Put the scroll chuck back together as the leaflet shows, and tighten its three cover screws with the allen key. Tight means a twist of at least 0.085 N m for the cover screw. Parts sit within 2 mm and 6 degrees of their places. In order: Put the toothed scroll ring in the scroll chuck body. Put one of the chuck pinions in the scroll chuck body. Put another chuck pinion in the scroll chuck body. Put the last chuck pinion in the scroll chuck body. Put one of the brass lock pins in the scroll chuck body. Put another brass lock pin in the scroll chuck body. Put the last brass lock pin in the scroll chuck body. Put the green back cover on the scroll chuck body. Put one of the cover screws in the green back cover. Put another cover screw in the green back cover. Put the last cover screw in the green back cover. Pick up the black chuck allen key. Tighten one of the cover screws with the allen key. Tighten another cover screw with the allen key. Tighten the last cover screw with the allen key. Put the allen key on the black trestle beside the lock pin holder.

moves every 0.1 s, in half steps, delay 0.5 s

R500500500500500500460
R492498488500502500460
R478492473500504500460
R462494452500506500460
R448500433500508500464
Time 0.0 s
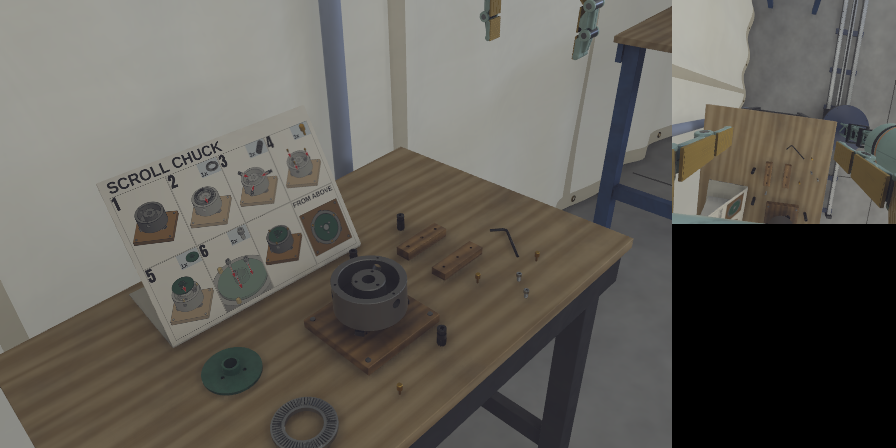C534 R589601540500600500566500425176e634441461

R438508420500510500500
R434510412500512500500
R433514411499512502500
R431518410496510502500
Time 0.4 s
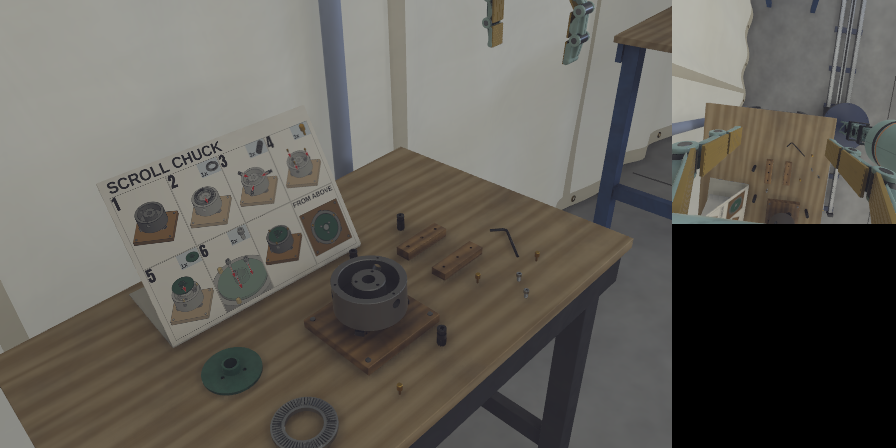C534 R585600534500600500564500424138e633440457

R430520411496510502500
R430522411496512502500
R431524410498512503500
R433526411498510503500
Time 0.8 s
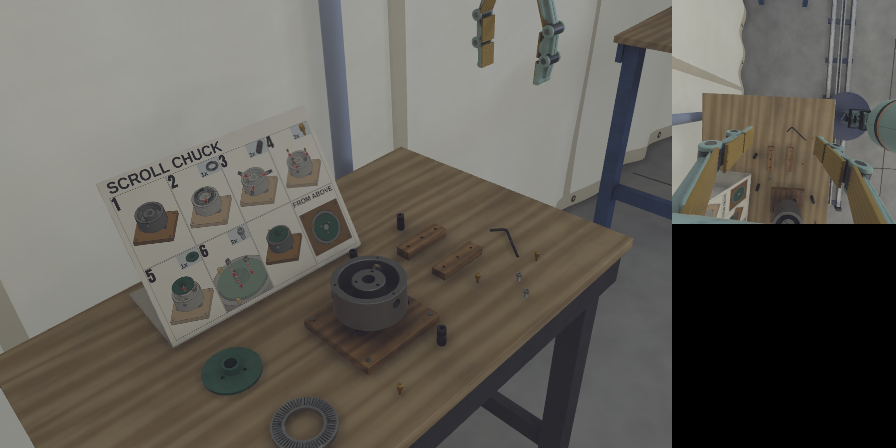C534 R572602517501600502558501418116e627438449

R433526411496510505500
R431526413495512503500
R431528413495512503500
R431530413496512502500
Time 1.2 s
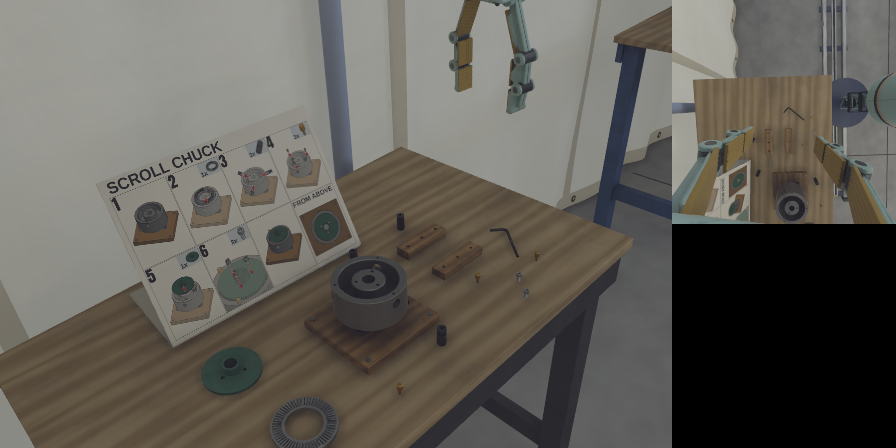C534 R558606499502600502551501414116e619439442

R431532413498510503500
R431534413496510505500
R431534413496512505500
R433536414495512503500
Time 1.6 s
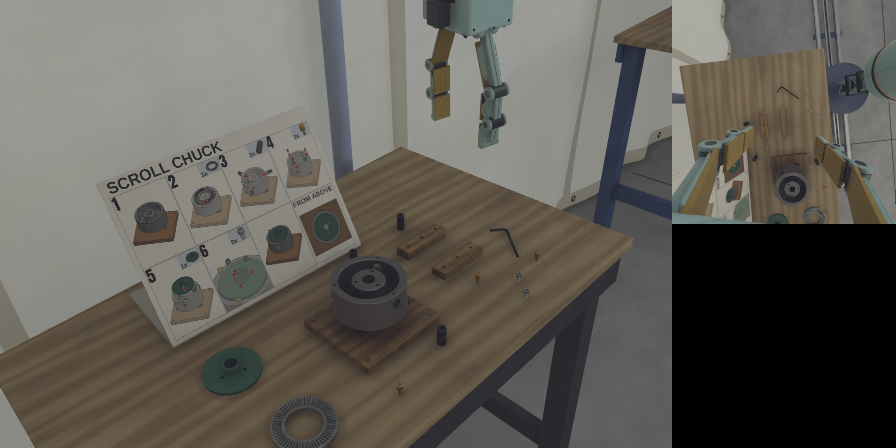C534 R543612481501600502544501410116e610441436

R433538414495512503500
R435540415498510503500
R433542417498510503500
R435542415496512505500
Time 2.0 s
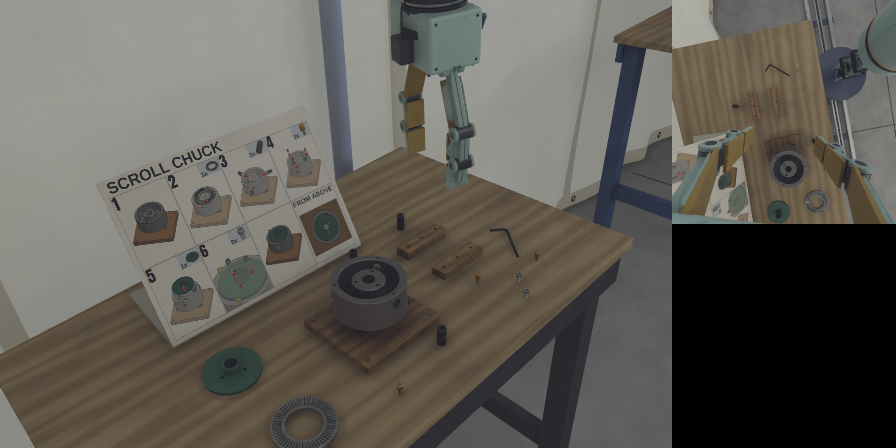C534 R528619461502600502535501406116e598444430

R433544417496512505500
R435546418498512503500
R435548418498512503500
R437552419495510503500
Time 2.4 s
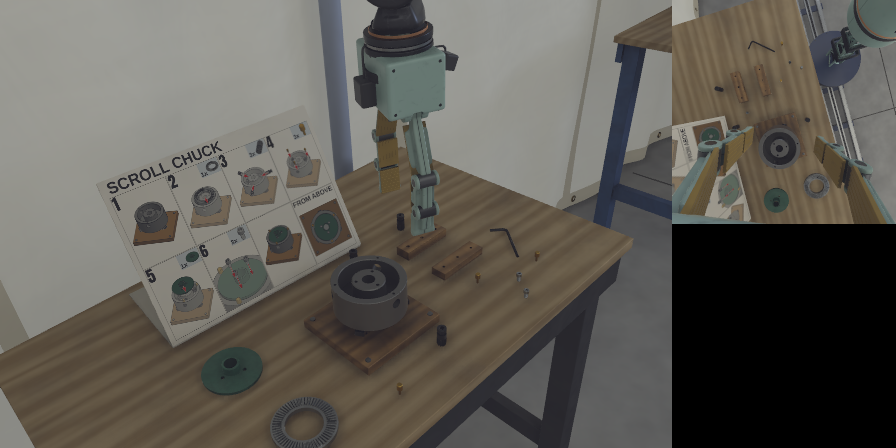C534 R516626445502600502528501404116e585450423

R437552419496510505500
R435554421498512503500
R438558420498512503500
R438562423496510505500
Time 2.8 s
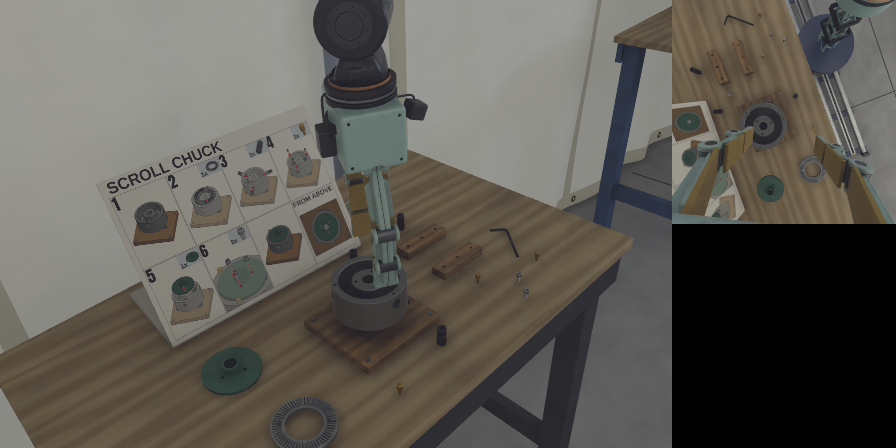C534 R501637426502600502518501402116e572458414

R442562428496510505500
R450558437498510503500
R460550451498508503500
R472540465498506506500
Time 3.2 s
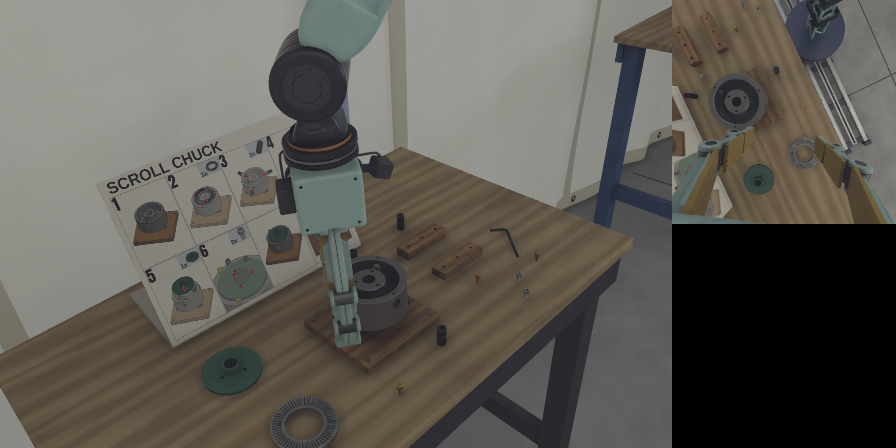C534 R490647411502600501511501401116e559468405

R483528479
R491514493498502503500
hold
hold
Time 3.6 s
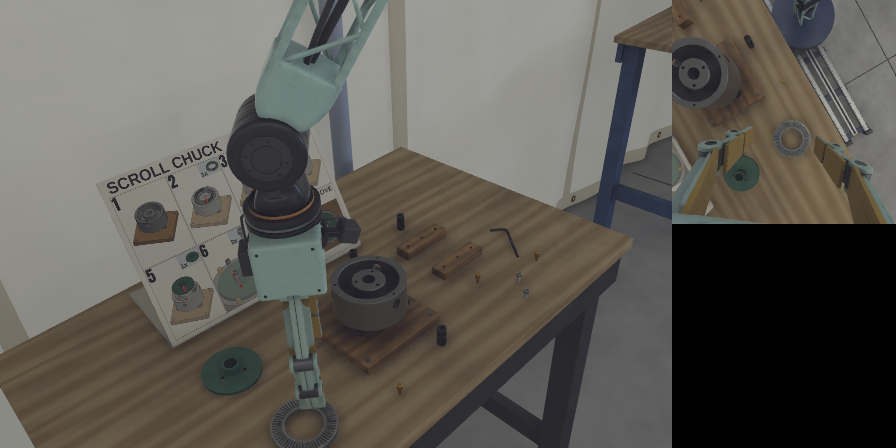C534 R480658398502600501504501400116e548479397

hold
hold
hold
R500504500
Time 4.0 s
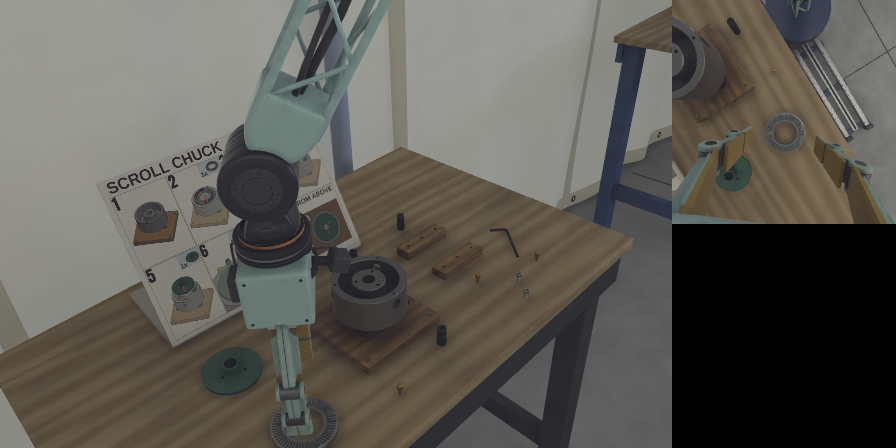C534 R477662396501600500502500400116e546482396

R500518497
R498534496
R497546495
R497550498
R498546499
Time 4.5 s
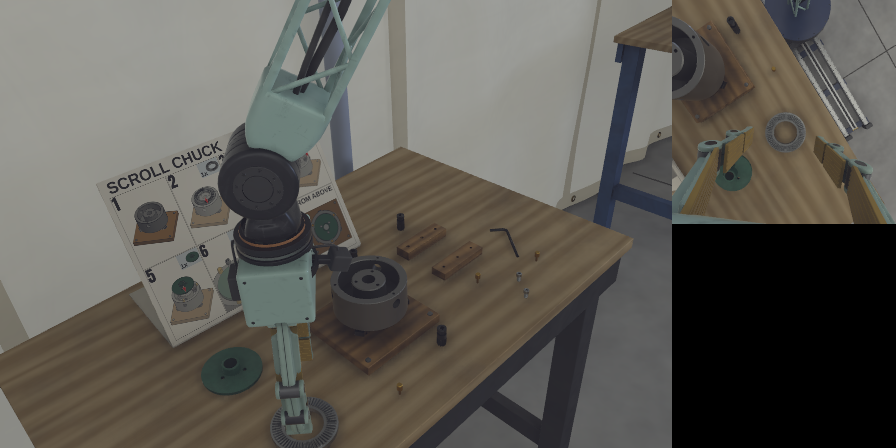C534 R477662396500600500502500400116e546482396

R500536500
R501526498
R500520500500500503474
R500512500
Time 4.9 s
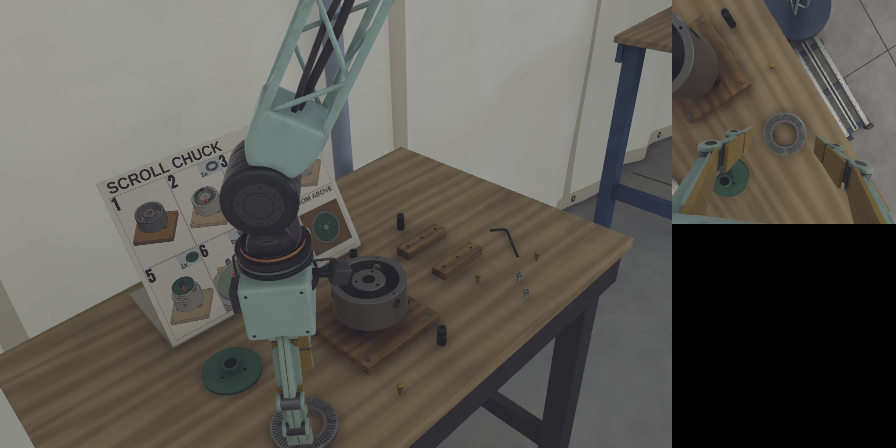C534 R477669395501600500502500400116e541488396

hold
R500502500
hold
hold
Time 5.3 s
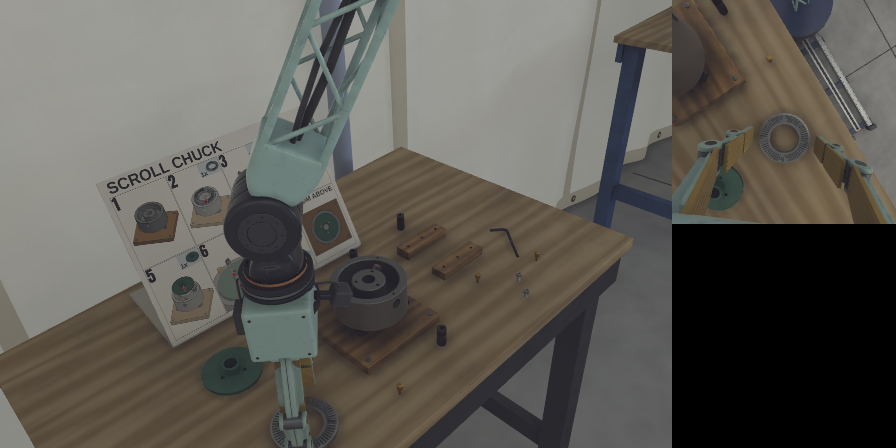C534 R477677395501600500502500400116e538492396

hold
hold
R500486500
R500470500
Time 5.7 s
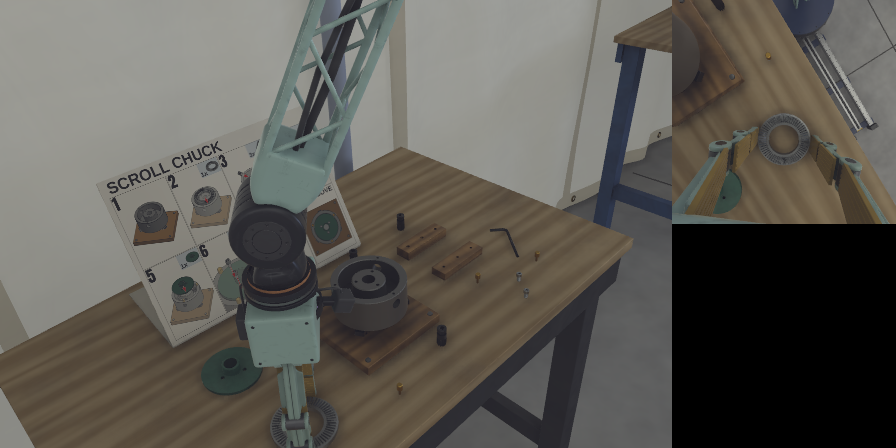C534 R477678395500600500502500400098e538492396

R500452503
R504440508
R513428526
R522416543
R530418559
R537428570
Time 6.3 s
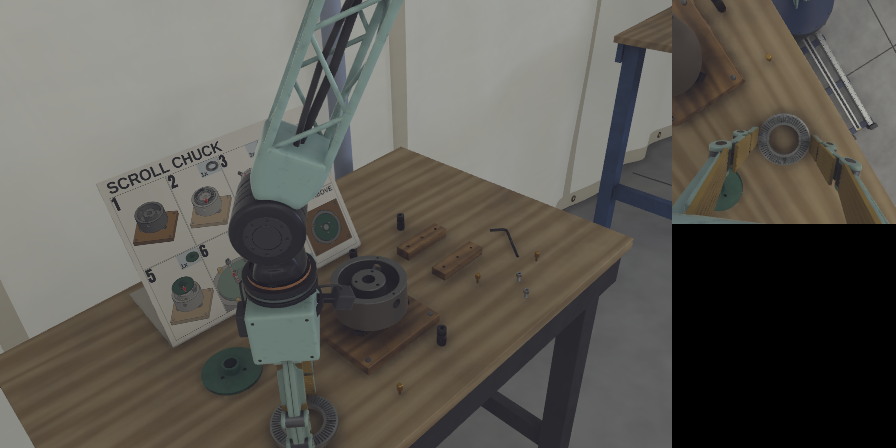C534 R477674395500600500503500400098e541488396

R540440578
R544450583
R547460588
R549468593
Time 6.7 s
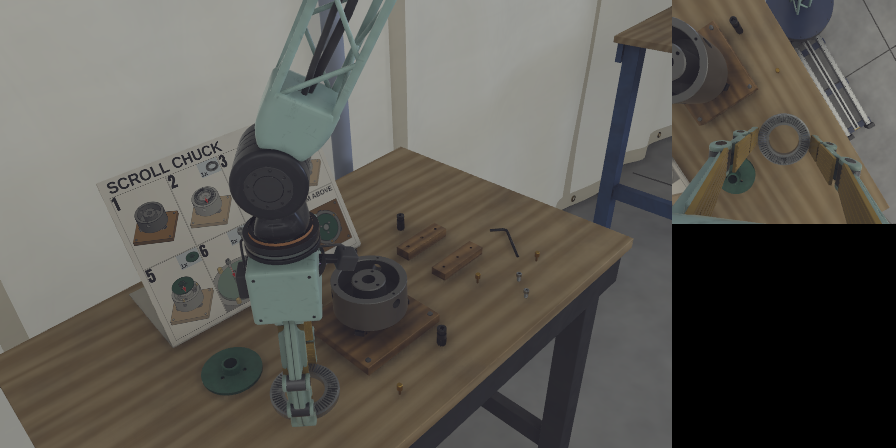C534 R480659401499600500503500400098e551476401

R550478595
R548486594
R543498585
R537506573502500497500
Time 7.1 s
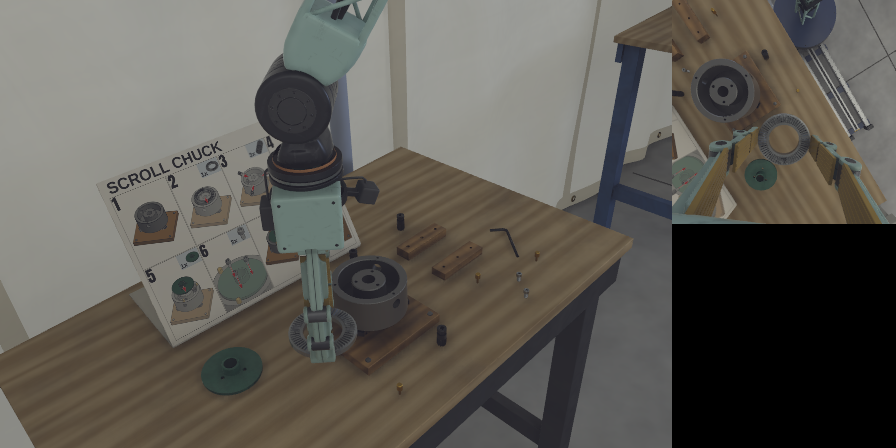C534 R489647417499600499503499400098e561467411

R527518552
R518522532
R509516515
R503506505
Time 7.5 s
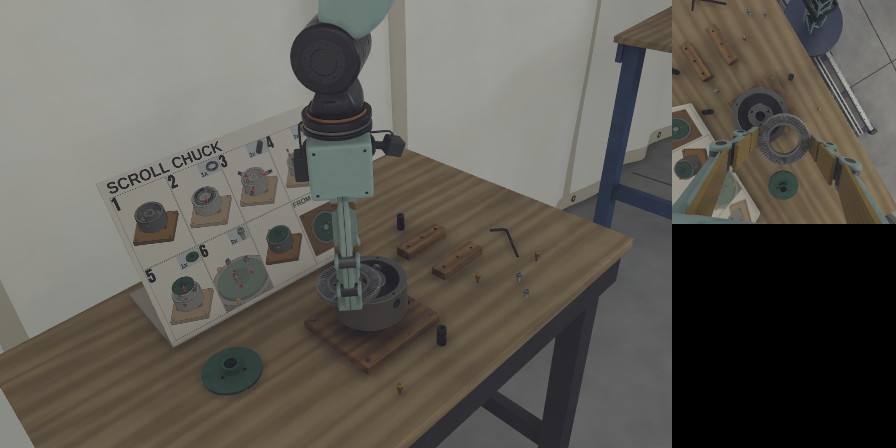C534 R498643436499600499503499400098e568463423

hold
hold
hold
hold
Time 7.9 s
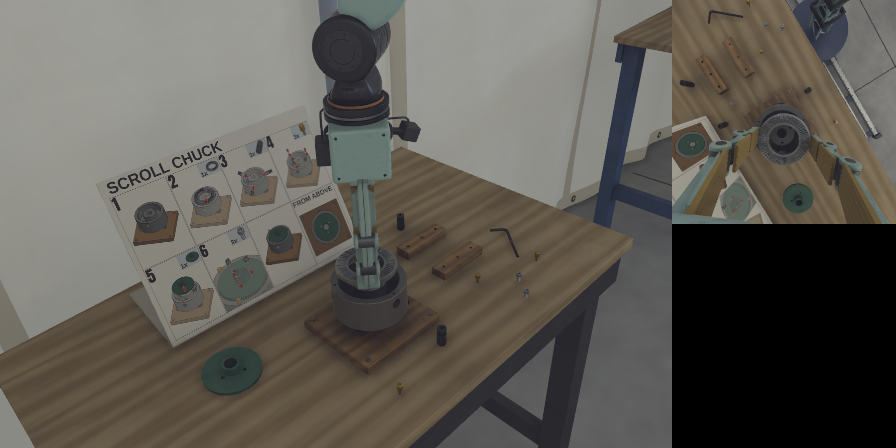C534 R504647446500600499503499400098e567465428

hold
R498506499
R498514499
R498520499
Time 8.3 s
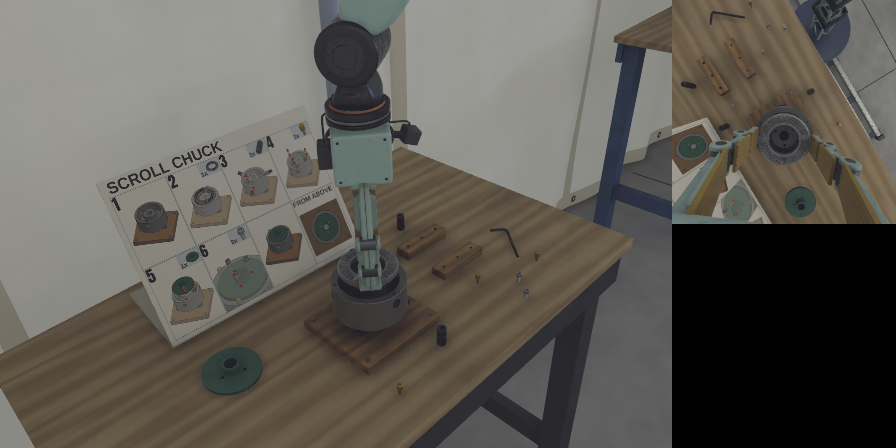C534 R504647446500600500503500400098e567465428

R501520498
R500516500
R500510500
R500502500
hold
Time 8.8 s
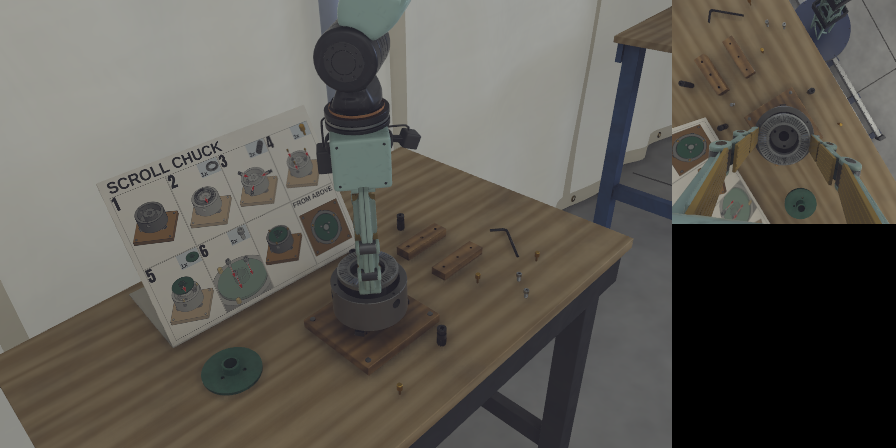C534 R504650446500600500503500400098e565466428

R500500500
hold
hold
hold
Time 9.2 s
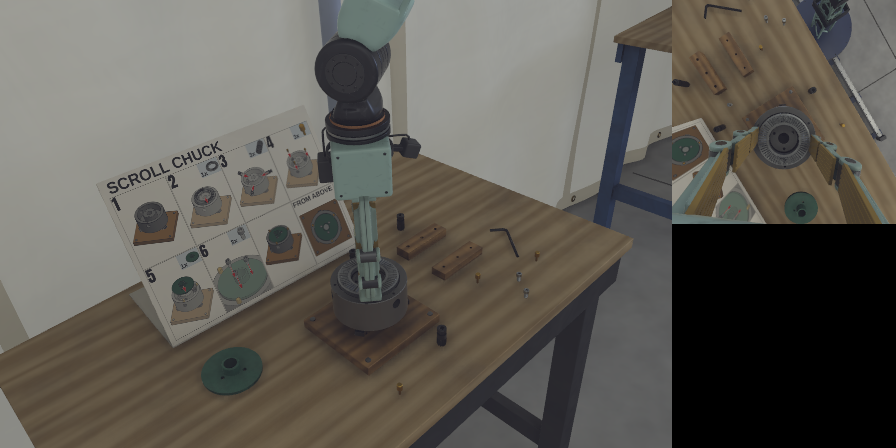C534 R504653446500600500503500400098e564468429

R500500500500500500514
R500500500500500500510
hold
hold
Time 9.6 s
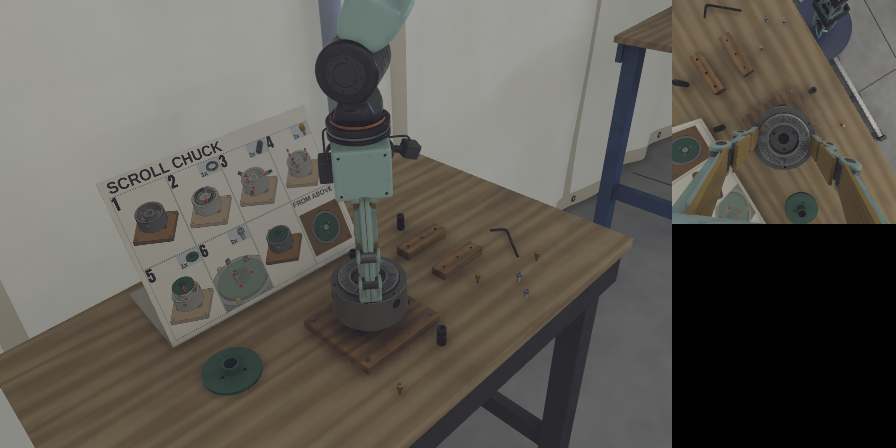C534 R504653446500600500503500400098e563468429

hold
hold
R500480503
R498462506501498498500
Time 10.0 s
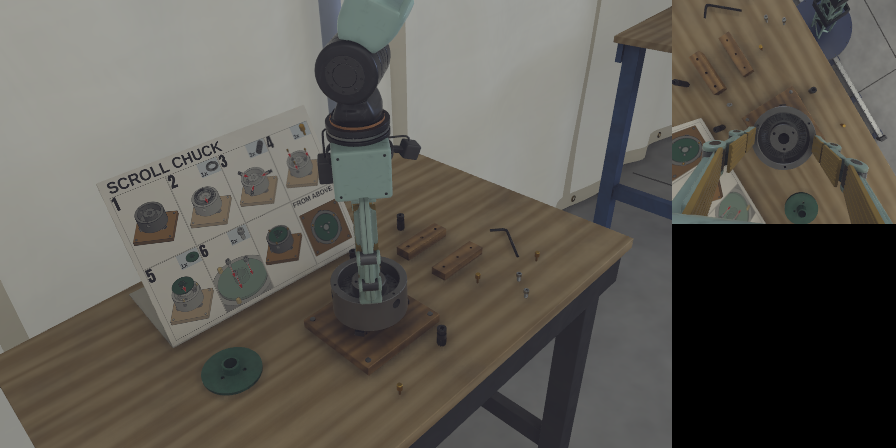C534 R504653446500600500503500400108e563468429

R494460521503490490500
R488474534506484482460
R482488549510480475460
R485490554511478473460
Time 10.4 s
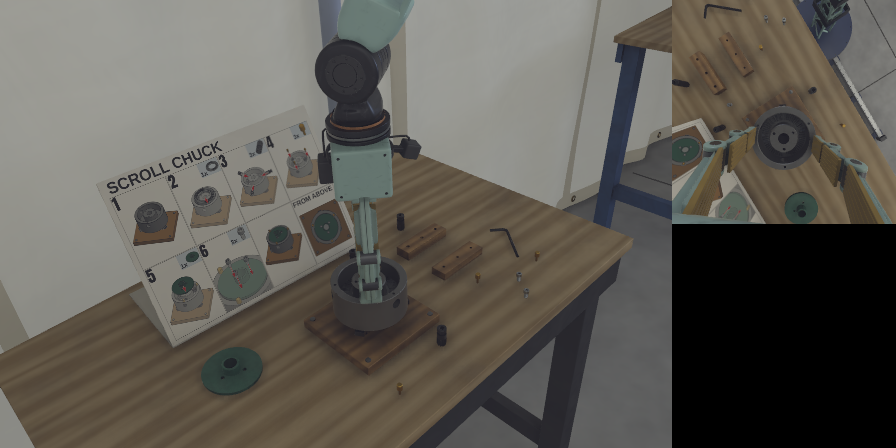C534 R503652446500600500503500400108e564467428

R481498559512476472500
R483504560514476473500
R484506559515476474460
R484508559517476472460
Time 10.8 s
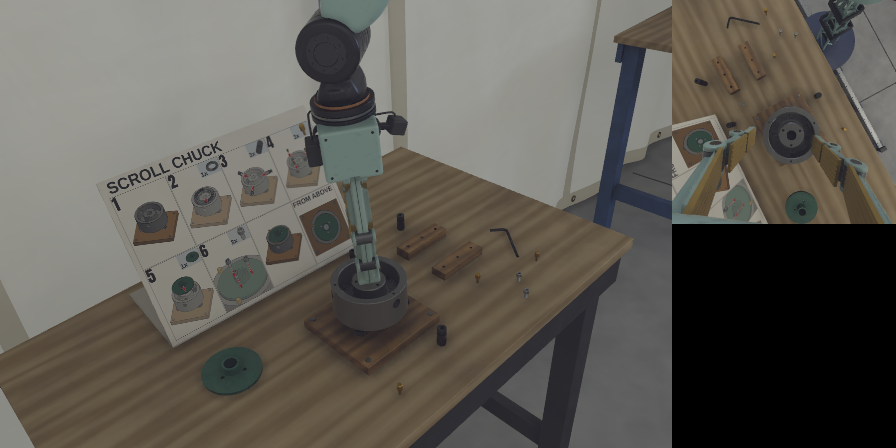C534 R501645454512599505515503401108e563468429

R484512559517476472460
R484516556515476471469
R487520556514476473500
R487526556515474474500
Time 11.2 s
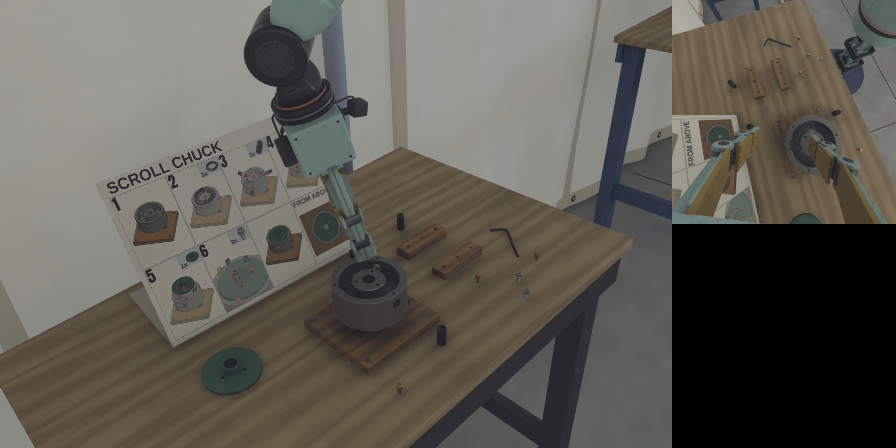C534 R498645464527595513530505405080e554478431

R487534551515474474500
R489542543515474474500
R495546529514478476500
R503546515513480480500
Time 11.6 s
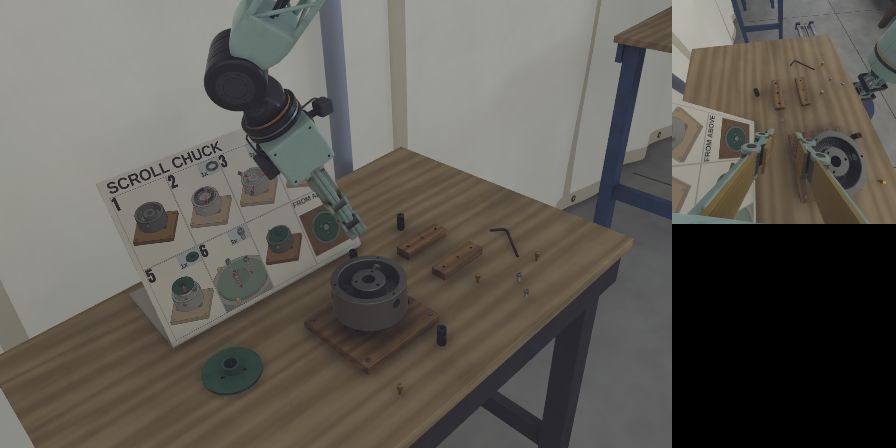C534 R495647476541588525546504411034e543492432

R505542507511484486500
R506534505507488491500
R503520502
R502508501
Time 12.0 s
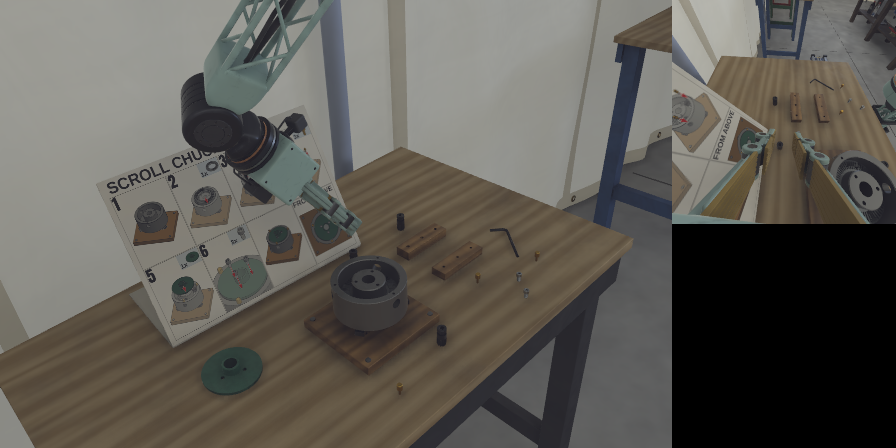C534 R493654484551577539560501420034e533507432

hold
hold
hold
hold
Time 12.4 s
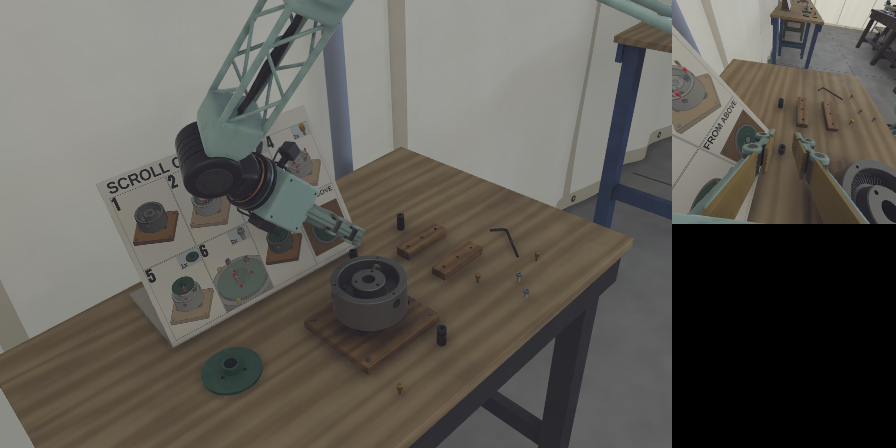C534 R494661486553571546566499425034e528515429

R500500500501500498500
hold
hold
hold
R503514502
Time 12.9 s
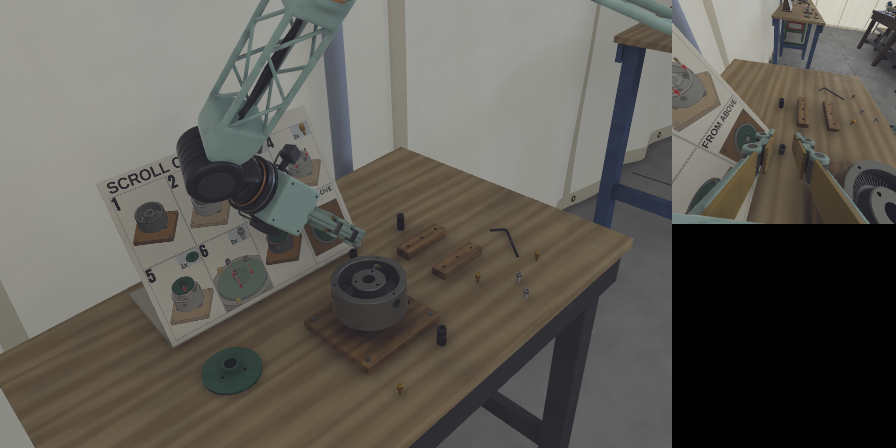C534 R494661486553571547566500425034e528515429

R506528505
R509538507
R508538506
R506530505
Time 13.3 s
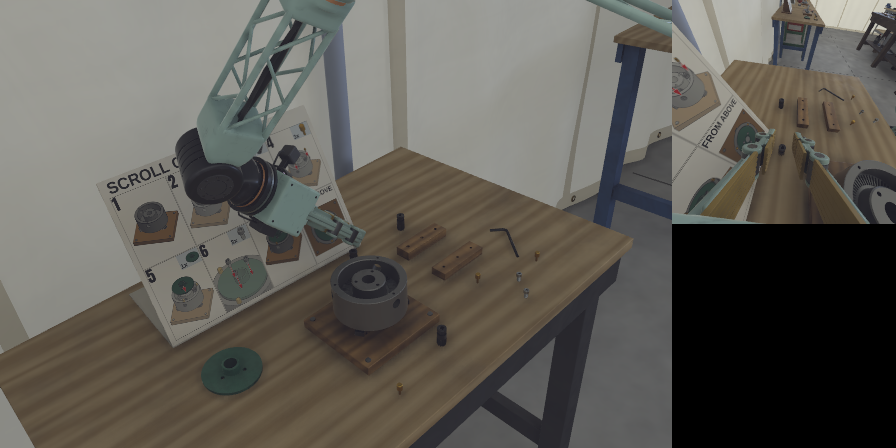C534 R494661486553570547566500425034e528515429

R503522502499498502475
R503512500
hold
R500502500
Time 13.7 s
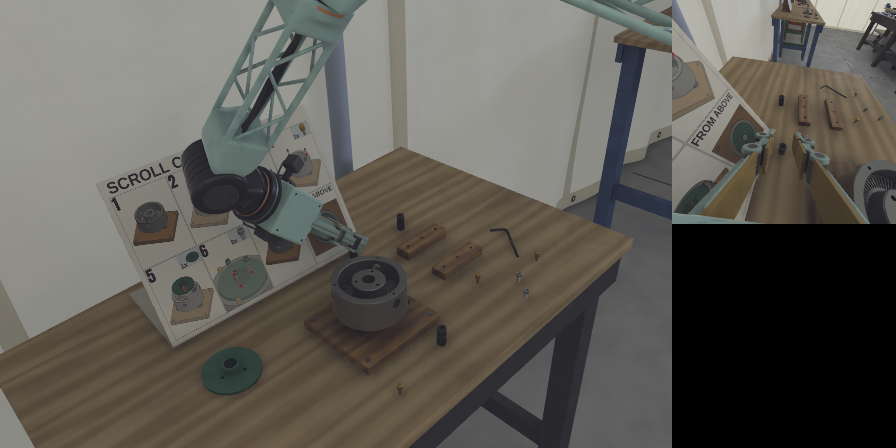C534 R496668487554570547566500425034e526519430

hold
hold
hold
hold
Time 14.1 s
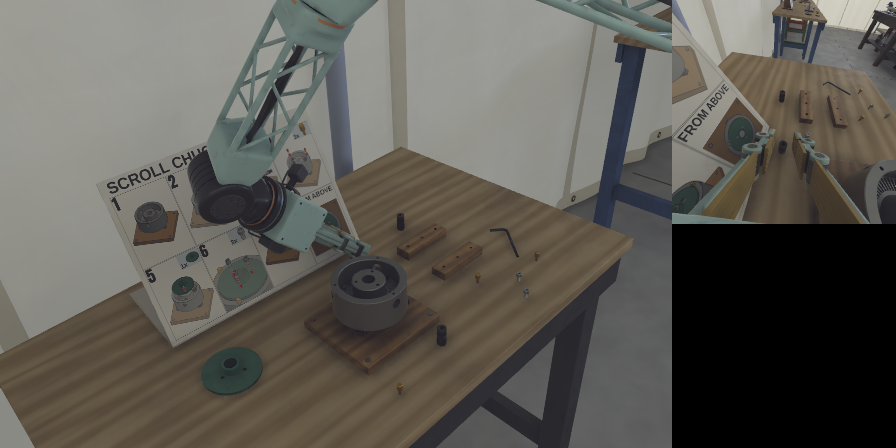C534 R496671487553571547567500426025e525521431

hold
R500476500
R501450498500500503500
R503420492501500506500
R506408487501500506500
R510412477497504510500
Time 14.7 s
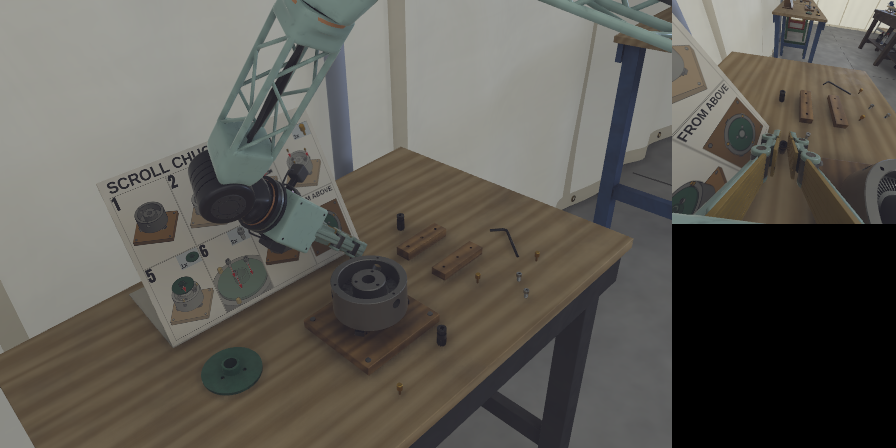C534 R496671487553571547567500425014e525521431

R515426471492508514500
R515448474487516520500
R511464480482520526500
R510476485480524528500
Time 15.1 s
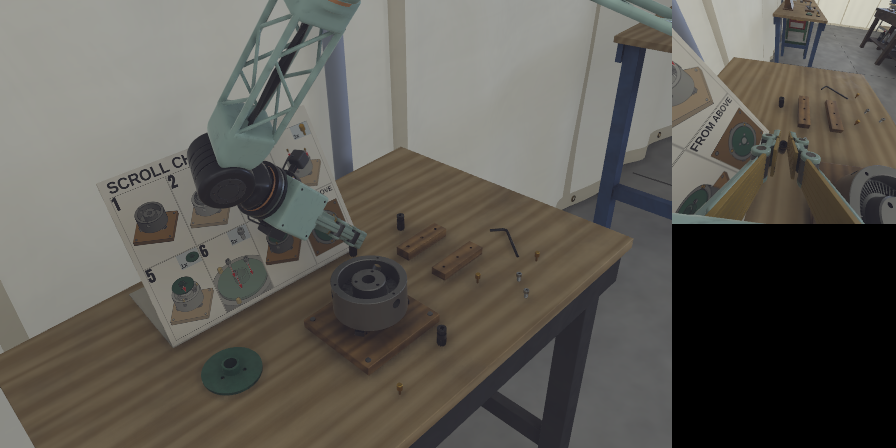C534 R497660486550572548567502426014e532508428

R512478484479524529500
R512478484479526529500
R512478484481526531500
R512480482482526529500
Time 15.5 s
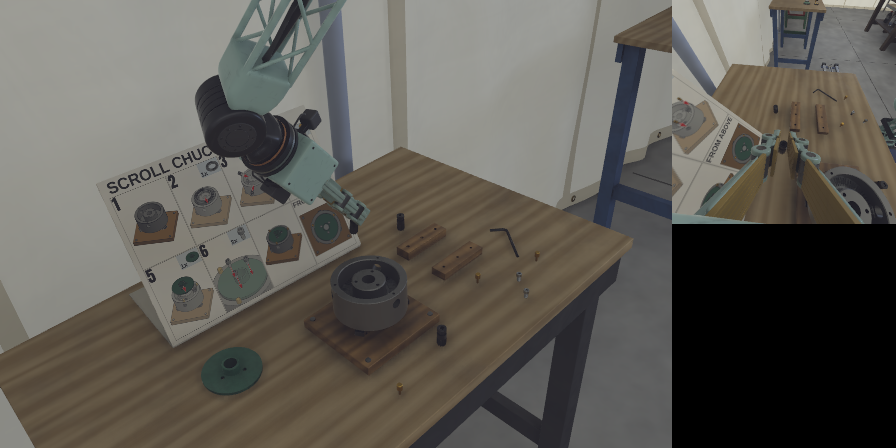C534 R499646481543580541562507422014e543490428

R515482478482526529500
R516484477483528528500
R516486477483530528500
R517488475486530527500
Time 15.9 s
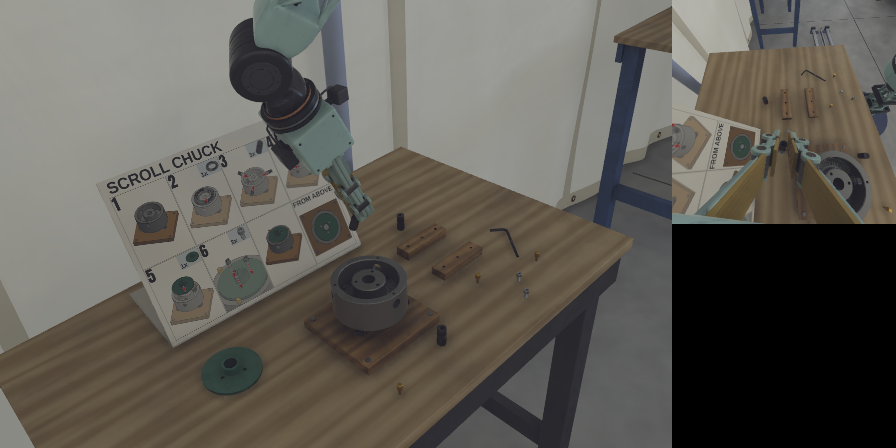C534 R502642477531592525547508412014e556477433

R517488475486530527500
R517488472487530526500
R516490470489532524500
R519494466491532524500
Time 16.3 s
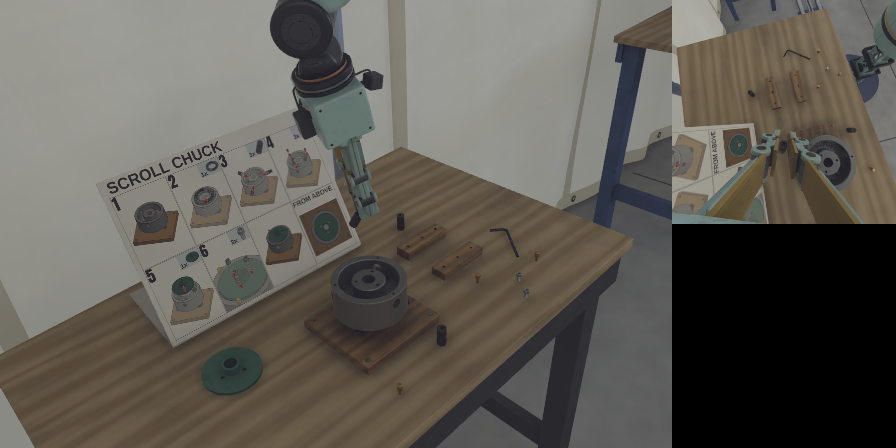C534 R505638473515598511528507404014e568466436

R520494465493532522500
R520496462494534523500
R517496460495534522500
R520500455499534520500
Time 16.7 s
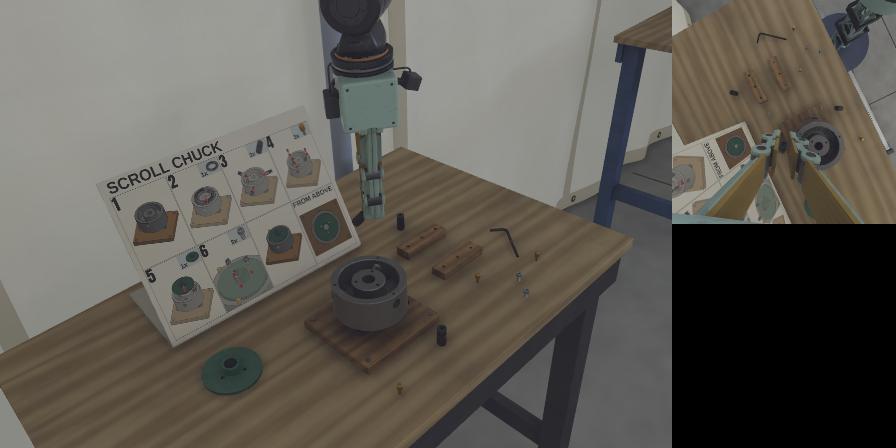C534 R508636467497600503506503400014e579458436

R520502455502532517500
R518504461504526514500
R513504467504520511500
R510506472502516507500
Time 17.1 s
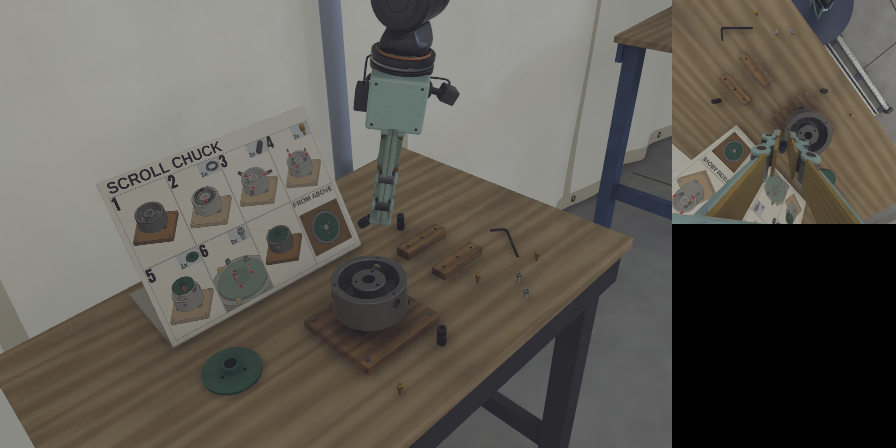C534 R512635460481598502481498402014e587451433

R510506475503516505500
R513510464509518507500
R517514452517524511500
R522524446521526509500
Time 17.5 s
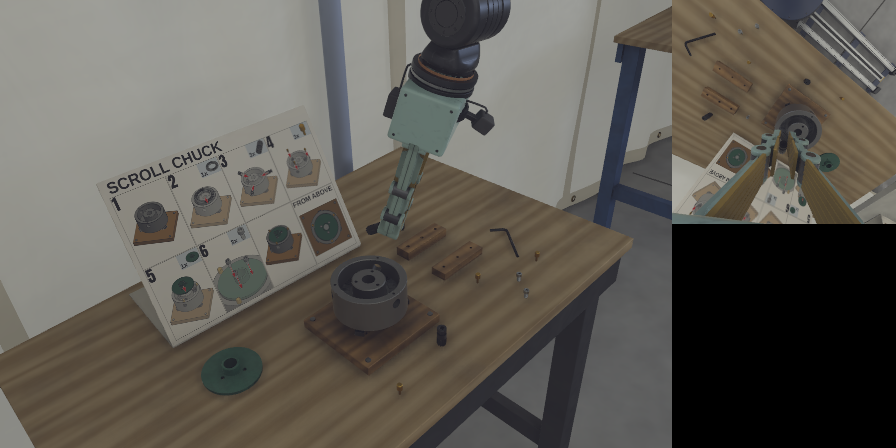C534 R516635451469595510461497408014e589448425

R521526451525522507500
R517528452526518503500
R515530456529516502500
R514530457530514504500
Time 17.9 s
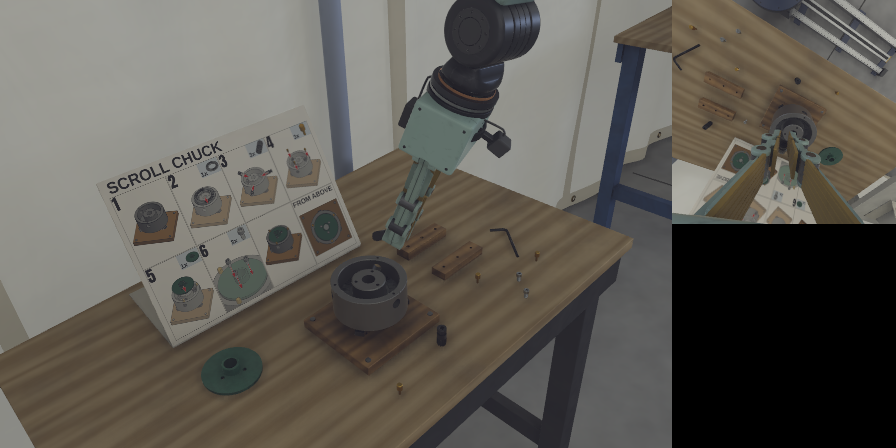C534 R518637444466592518450498413014e586448417

R511534460533514503500
R510538462536514503500
R509546463536510500500
R507554465531506496500
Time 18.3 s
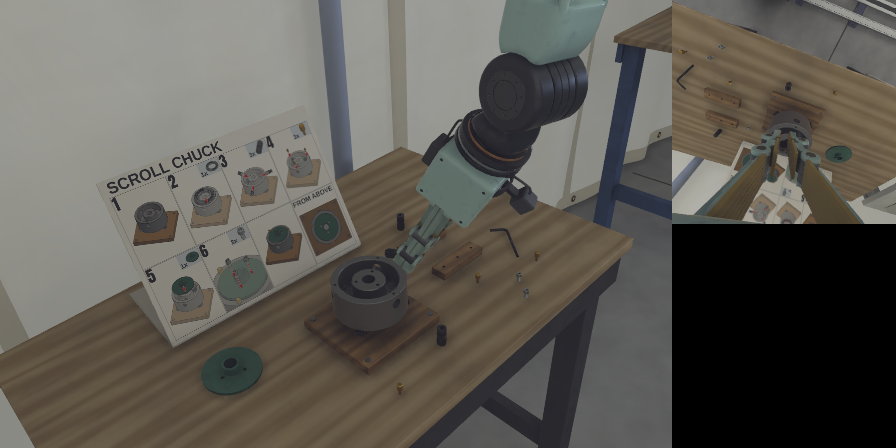C534 R521641434465586538437509423014e575455399

R504560472521502496500
R501556486509500495500
R497542495502498497500
R497522500
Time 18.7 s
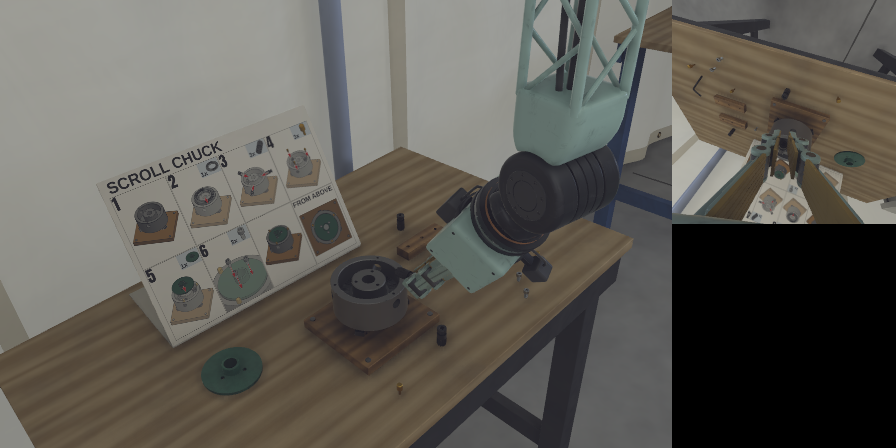C534 R524648427467574559430523432014e558471375

R498506499498500499500
R500500500
hold
hold
